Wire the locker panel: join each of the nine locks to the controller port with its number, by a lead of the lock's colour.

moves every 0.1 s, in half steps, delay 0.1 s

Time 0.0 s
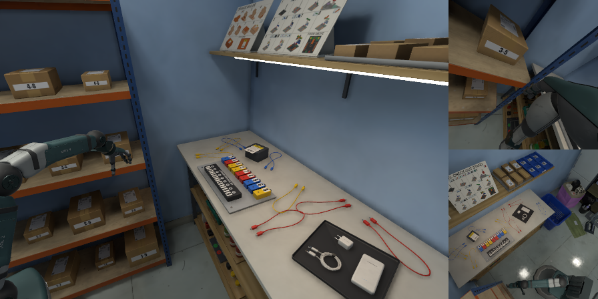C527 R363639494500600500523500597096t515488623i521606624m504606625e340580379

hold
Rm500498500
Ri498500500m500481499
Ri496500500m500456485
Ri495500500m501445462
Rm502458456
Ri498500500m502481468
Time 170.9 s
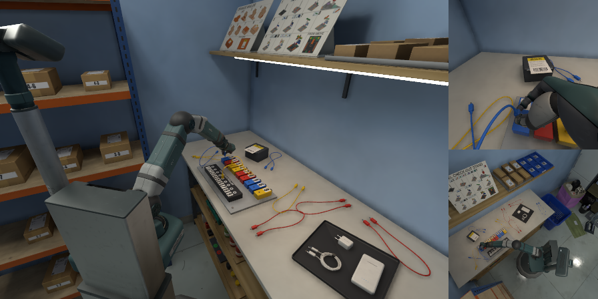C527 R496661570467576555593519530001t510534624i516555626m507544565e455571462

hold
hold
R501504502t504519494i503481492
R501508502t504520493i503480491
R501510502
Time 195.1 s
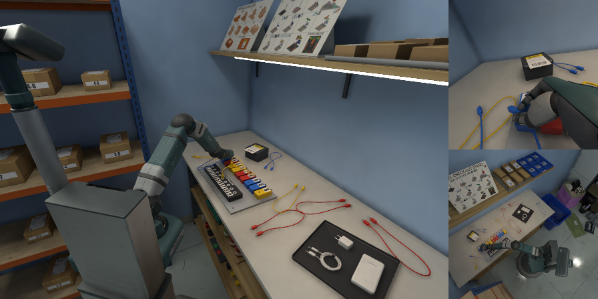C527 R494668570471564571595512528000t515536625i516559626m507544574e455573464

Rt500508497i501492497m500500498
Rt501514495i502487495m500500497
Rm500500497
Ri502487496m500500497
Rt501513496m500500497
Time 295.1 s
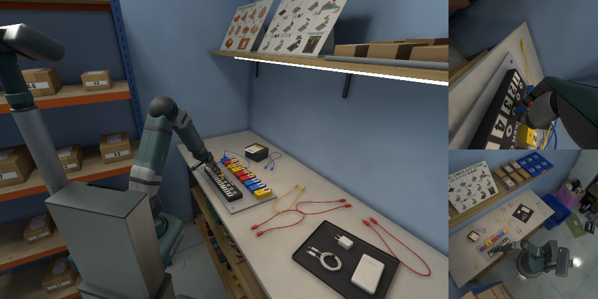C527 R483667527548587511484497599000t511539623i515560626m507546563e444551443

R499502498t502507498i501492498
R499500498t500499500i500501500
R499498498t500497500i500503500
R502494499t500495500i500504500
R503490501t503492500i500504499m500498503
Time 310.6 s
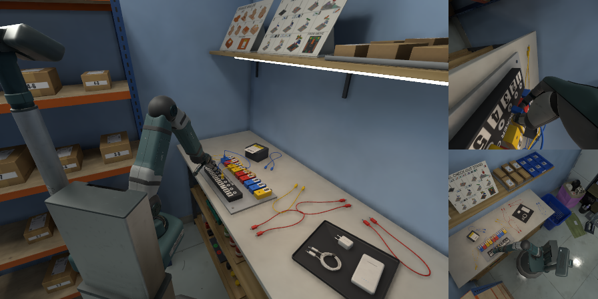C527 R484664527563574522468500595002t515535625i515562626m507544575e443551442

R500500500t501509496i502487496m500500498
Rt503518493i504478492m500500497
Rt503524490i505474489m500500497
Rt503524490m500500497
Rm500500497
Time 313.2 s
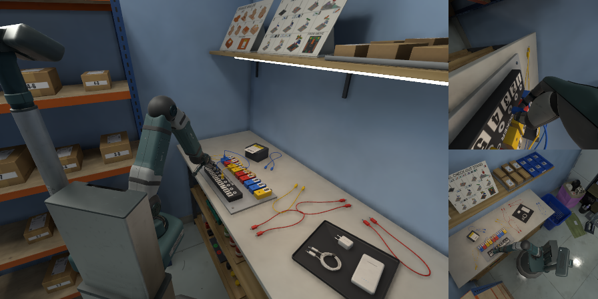C527 R483665527563574522467500594000t514538624i516559625m507545562e443551442

R502514496
R502518496
R502520496498500501500
R502520496
R504522495t505525489
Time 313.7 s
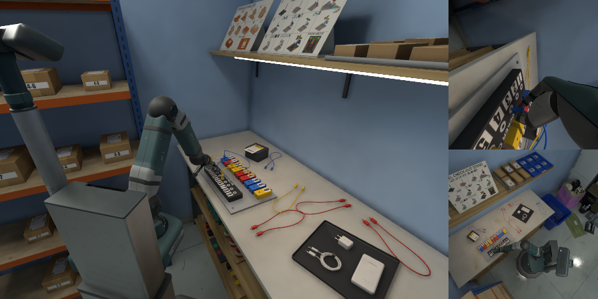C527 R483665527564574523467499594000t513538623i516560625m507545562e443551443

hold
R501520494
R501518494497500502500
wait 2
R500518496
R498520494
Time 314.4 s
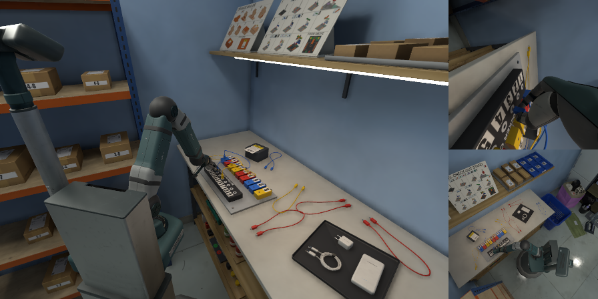C527 R483666527564574523467499595000t511539623i515560625m507545562e444551444

R497520492
hold
hold
hold
R501506497t504512496i503485495
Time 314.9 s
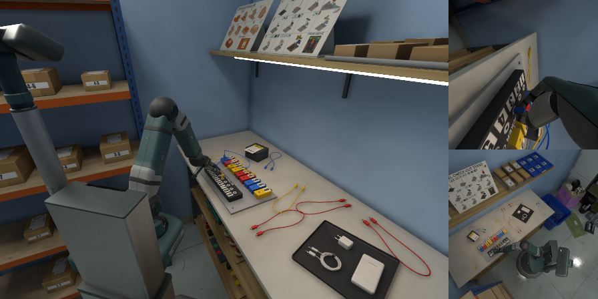C527 R483667526563574523467499594000t511539623i515561625m507545562e444552444

R502502499t500499500i500499500
R502500499t500498500i500502500
R502500499t500496500i500504500
Rt501492500i500505499m500500502
R500498500t503491501m500497504
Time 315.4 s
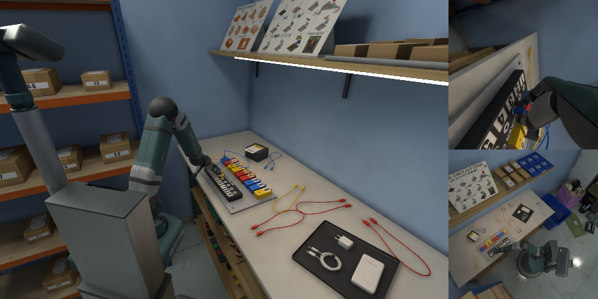C527 R483667526563574522467500594002t511537623i515563626m507545562e443551444

R496490498i499502500m500499508
R491480496500498500500t503497501i500499500m500498508
R485464495m499500506
R480448494500496500500m499501503
R479432492500496500500m500501502
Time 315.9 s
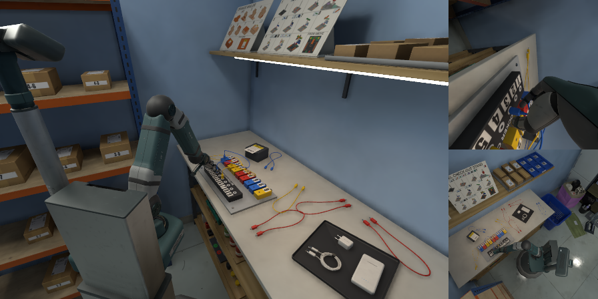C527 R481662526563574523466500594011t514528624i515567625m507542572e441549440

R479422492500496500500m500501502
R481424493
R487432494500498500500
R493452497
R497470499
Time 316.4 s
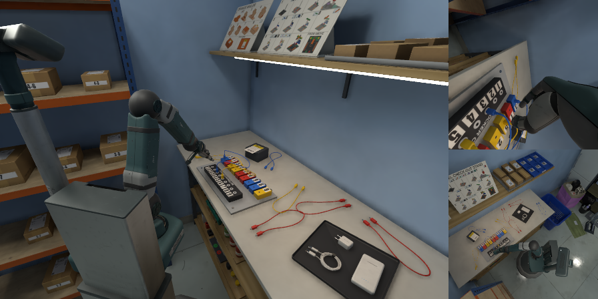C527 R475643524562574525463500593012t514528624i516566625m506544574e434541424

R498488501t501499500
hold
R500500500
hold
R498500501t500497500i500503500
R497502511499500503500
R494502525499502506500
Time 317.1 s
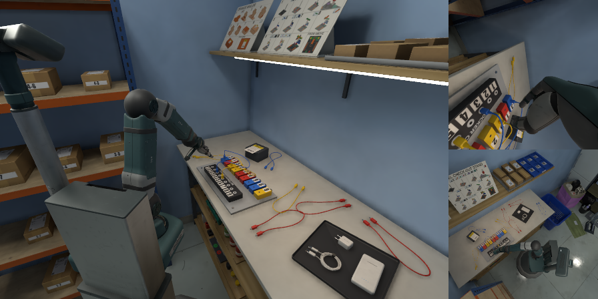C527 R475639524562574525463500593013t515527624i516567625m506544574e433541421

R487504546499504513500
R479506568497506518500
R473508585496508524500
R469510597495510527500
R468510603495512527500
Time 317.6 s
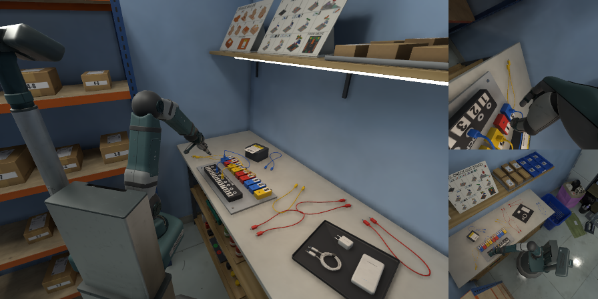C527 R471641538552583521467497594017t515525624i516569625m506544574e435544432

R466508604495514527500
R466508604495514527500
R466510604494516525500
R466510604494516525500
R467512601493518523500
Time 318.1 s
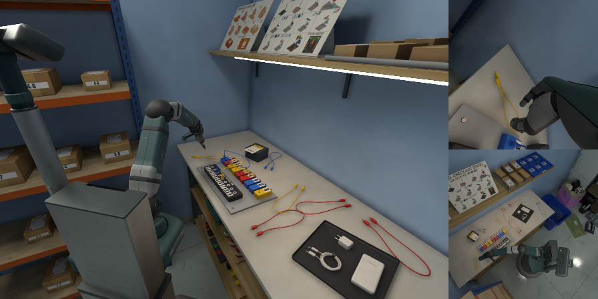C527 R462644566532594509481497598017t515525624i516569625m506544574e437558454

R470526592494518520500
R475542580495516518500
R481556559497514514500
R488566541497512511500
R493566523498508508500
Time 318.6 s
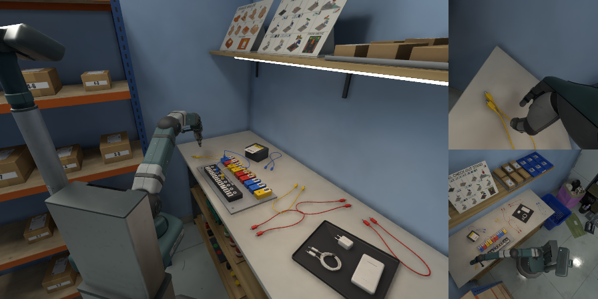C527 R454653588514599499497501600017t515525624i516569625m506544574e438581474

R497562514499506506500
R498548508
R499532506501502502500
R499514503
hold
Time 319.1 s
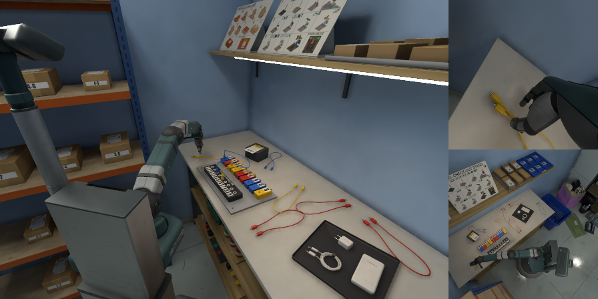C527 R453667592510599497502503600017t515525624i516569625m506544574e438593480

hold
R493508500
R484518501500498500500
R478530502
R478540502500496500500
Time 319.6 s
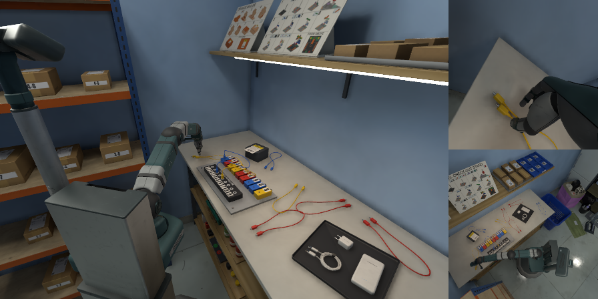C527 R451670592509600497502503600017t515525624i516569625m506544574e437594480

R485538502
R494528502
R497514499
hold
R500500500
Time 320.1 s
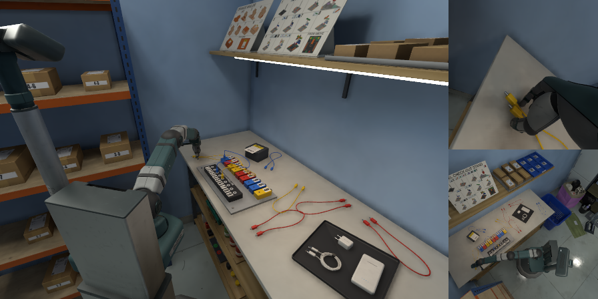C527 R448678593509600497500503600017t515525624i516569625m506544574e436597482

hold
Rt500505500i500496500
hold
Rt500505500
Rt500504500i500496500
Rt500504500i500496500
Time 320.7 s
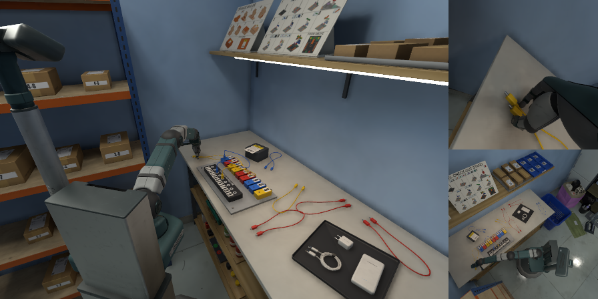C527 R448678593509600497500503600010t515530624i516566625m506544574e436598482

Ri500496500
Rt500504500i500495500
Rt500499500i500495500
Ri500494500
Rt500504499i500496499
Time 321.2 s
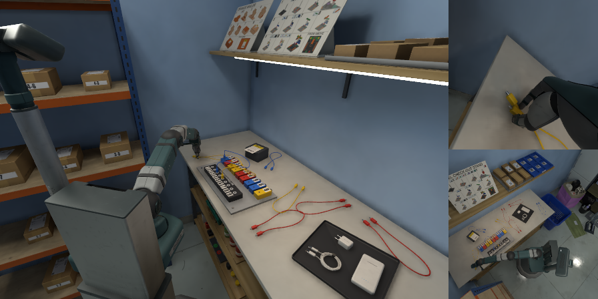C527 R448678593509600497500503600006t515531625i515561626m506544574e436597482

Rt501510498i502492497m500500498
Rt501516496i502487495m500500497
Rt502518495i503484494m500500497
Rm500500497
Ri503484494m500500497
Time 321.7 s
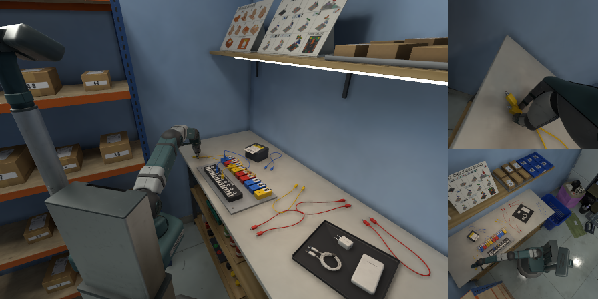C527 R448678593509600497500503600003t515534624i516560626m506544571e436597482

Rm500500497
Ri502483494m500500497
Rt501516494m500500497
Rm500500497
Rm500500497
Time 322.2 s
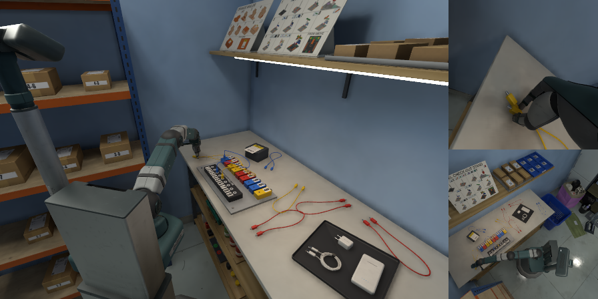C527 R448678593509600497500503600003t515535624i515560626m506544567e436597482

Rm500500497
hold
Rm500501498
hold
Rt502513496i503485495
hold
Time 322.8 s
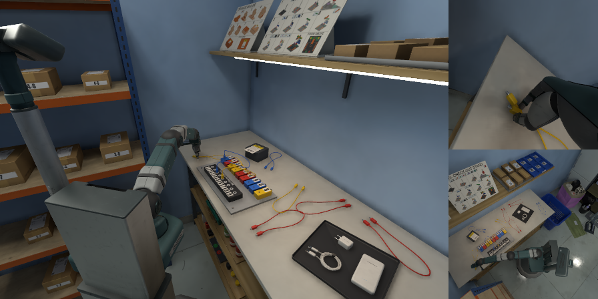C527 R448678593509600497500503600003t515535624i515561626m507545563e436597482

Ri503484495
R501502497t501515495i502482493
hold
hold
Rt502515495
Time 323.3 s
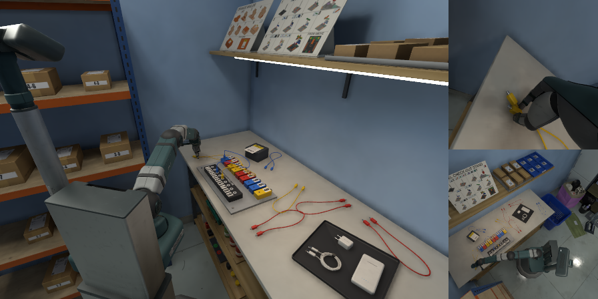C527 R448678592509600497500503600003t515535624i515561626m507545563e436597481

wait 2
Rt502513496i503485495m500500501
Rt501504498i501494497m500498503
Rt500493500i500504499m500499506
Rt500490501i500508500m500499506
Rt500490501i500508500m500500505
Ri499508500m500500502
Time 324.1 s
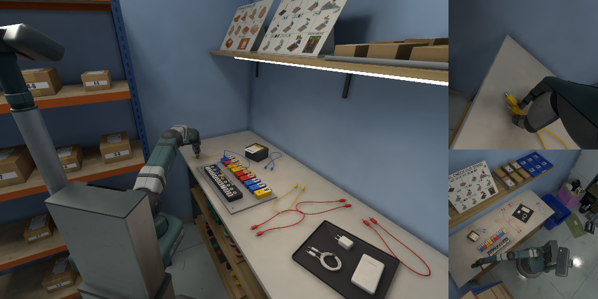C527 R448678592509600497500503600009t515530624i516563625m507544568e436597482

R500500500t500498500i499506500m500500502
Rm500500502
hold
Rm500500502
R500498500i500500501m500500502
R500494500i500499501
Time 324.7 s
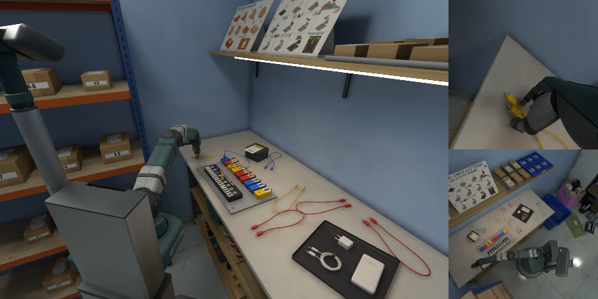C527 R448678592509600497500503600018t515524624i515572625m507544572e436597481

R500486500i500497500m500500502
R500476500
R502476499
Ri500499500
R500498500i500499500
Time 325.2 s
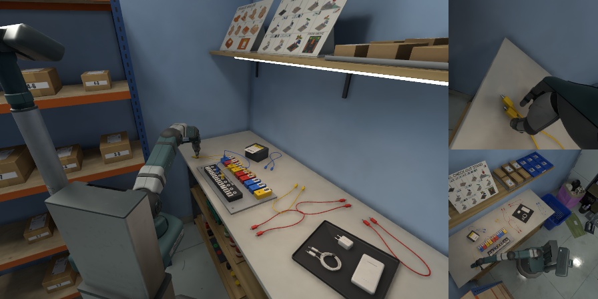C527 R448674592509600497500503600017t515524624i515570626m507543574e436595481

hold
hold
R497506499503500501500
R494516499
R494520499
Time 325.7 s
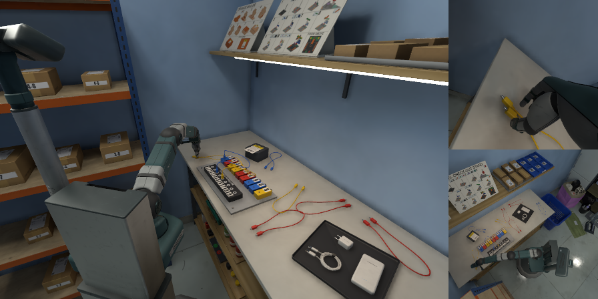C527 R447675592509600498500502600017t515524624i515569626m507543575e436594481

R497520499
R500512500
hold
hold
Rt500505500i500494500
hold
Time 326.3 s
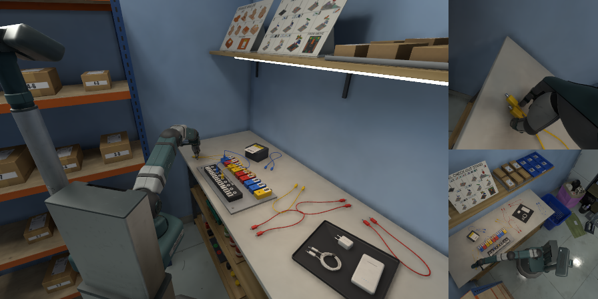C527 R447678592509600498500502600017t515524624i515569626m507543575e436596481

R502500499t500505500i500494500
Rt500505500i501494500
Rt500504500i501494500
Rt500505500i501493500
Rt500505499i501494498m500500499
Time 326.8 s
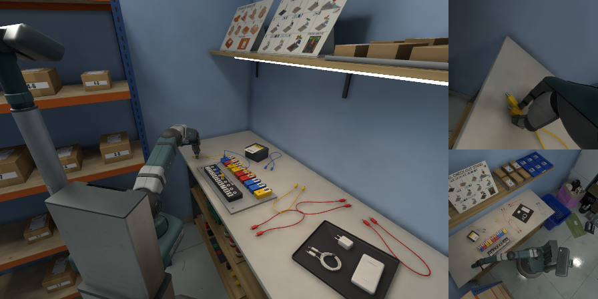C527 R447678592509600498500502600007t515531625i516561626m507544575e436596481

Rt501512497i502488496m500500497
Rt502518494i503482493
Rt502519494i503481493m500500497
Rm500500497
Rm500500497
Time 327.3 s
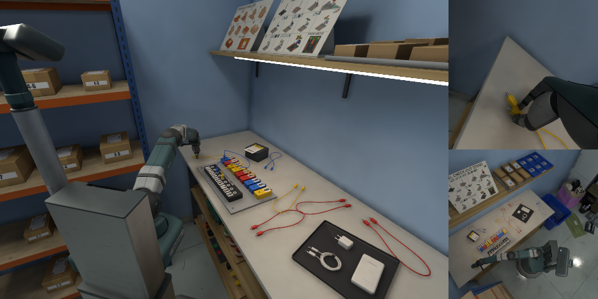C527 R447678592509600498500502600004t515533624i516560626m507544572e436596481

Rm500500497
Rm500500497
Rm500500497
Rm500500497
Rm500500497
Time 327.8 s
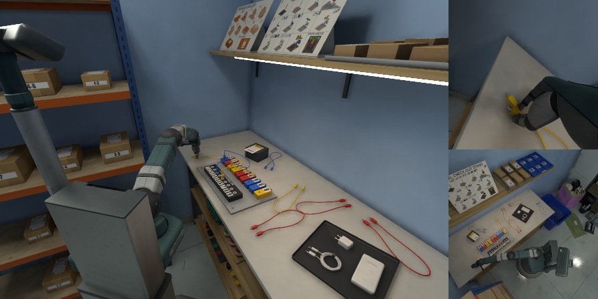C527 R447678592509600498500502600004t514533624i516559626m507544567e436596481

Rm500500497
Rm500501498
Rm500501498
hold
hold
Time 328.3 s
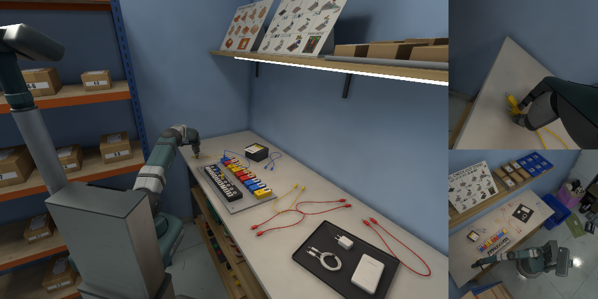C527 R447678592509600498500502600004t514533624i516559626m507545563e436596481

hold
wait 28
R499500498
hold
hold
hold
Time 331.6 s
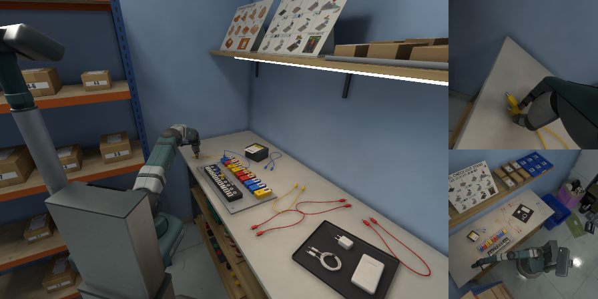C527 R447678592509600498500502600004t514533624i516559626m507545562e436595481

hold
hold
hold
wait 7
R501490497
R500476496
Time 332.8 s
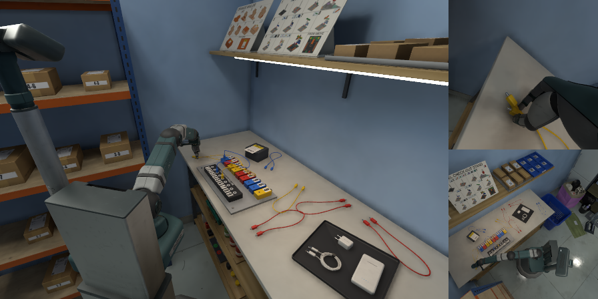C527 R447678592509600498500502600004t514533624i516559626m507545562e436595481

R497452488
R492440472
R482456441500498500500
R473486416
R476518425500498500500
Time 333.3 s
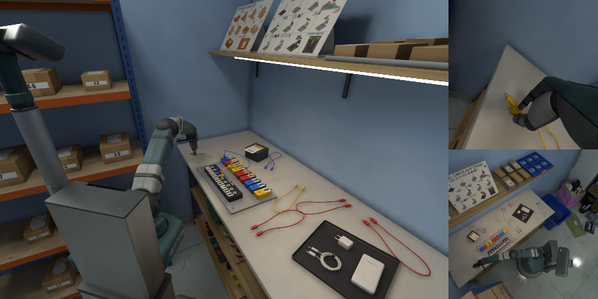C527 R445667585509600499499501600004t514533624i516559626m507545562e434581475

R484542449
R491550475
R496542490t502514496i502484495
R501528497499504503500t502511497i502487496
R503514501500510507500t502507498i502491497
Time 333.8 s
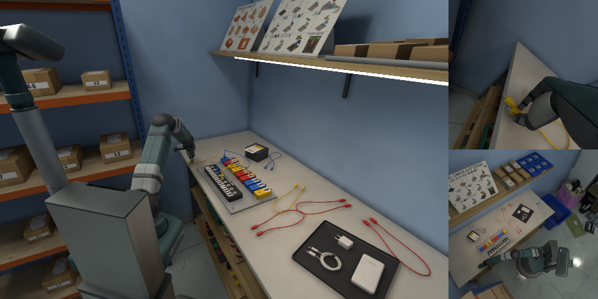C527 R441677572509600499499501600002t514534624i516558626m507545562e433575471

R503506501500516512500m500500501
R503504501501522516500t502510497i501490497
R503504501502524518500t502512497i501489497
R504502500502524518500t502514496i502488496
R503504498502524518500t502516495i502487495
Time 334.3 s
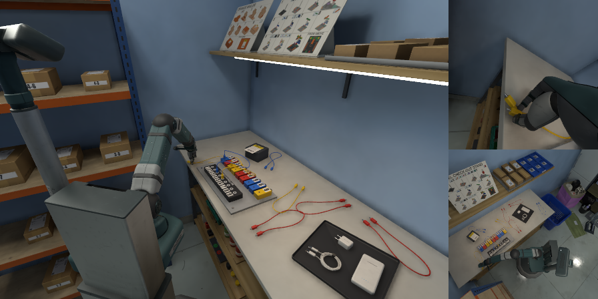C527 R441678573496600500517501599003t514533625i516556626m507545563e434575471

R503504498503526517500t503518494i503485494
R505504497505526518500i502484494m500500499
R505504497506526517500
R505504497506524517500
R505504497506524517500
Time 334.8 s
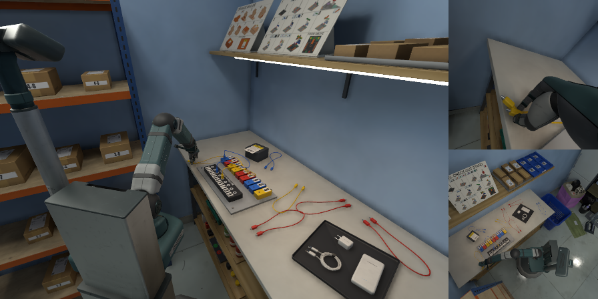C527 R441678572480598508539501592002t513533624i516556626m507545562e435574470

R505506497508524516500
R504506495509524518500
R502506496509524518500
R502506496511522517500
R502506496513522518500
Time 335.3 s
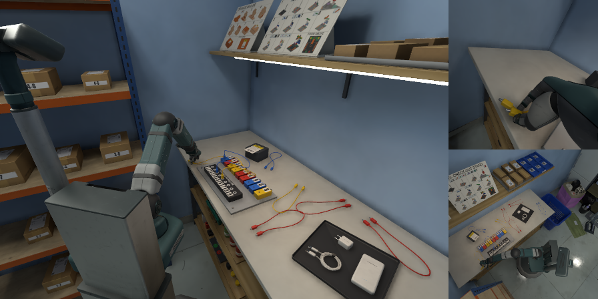C527 R442678572469593520556501583002t513533624i516556626m507545562e435573469

R502506496513522518500
R502506496513520518500
R501508494515520516500
R501508494516518518500
R501508494518518517500
